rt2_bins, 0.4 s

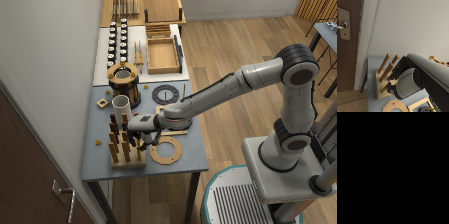R 671 -87 982, 14 8 -99, 81 -58 6, 7, tips 21 46 176, 22 87 178, 9 62 105, -14 57 94, -30 56 85. Base. Camera 606 531 1950, -7 -63 -77, -99 11 0

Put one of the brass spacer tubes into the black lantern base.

0 128 127 122 128 128 128 242 128 128 128 128 128 128 128 128 128 128 128 128 128 128 128 128 128 128
